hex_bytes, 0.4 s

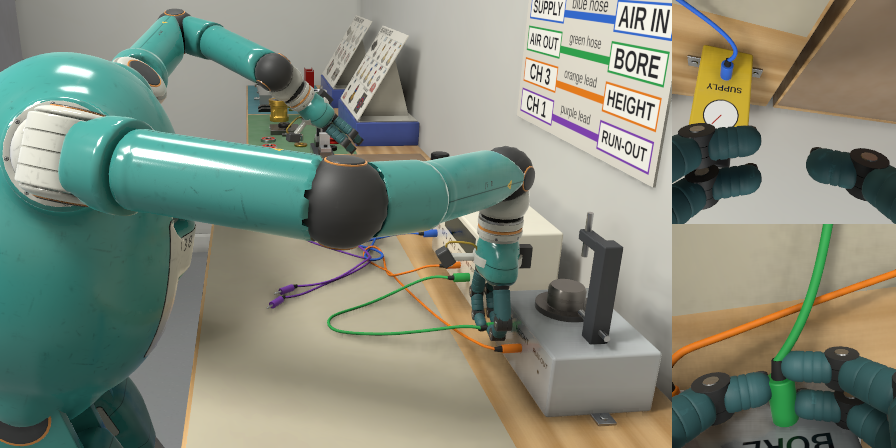R 227 476 879, 1 100 2, -4 -2 100, 6, tips 0 -14 129, 12 7 131, -12 12 130. L 38 339 1441, 66 67 32, -41 -4 91, 23, tips 0 20 129, 12 -20 131, -12 -19 130. Base. Camera 512, 1 34 94, 100 -2 0

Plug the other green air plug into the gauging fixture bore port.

83E7F8802800800800FFF800800800800800800800800800800800800800800800D16800800800800800800800800800800800800
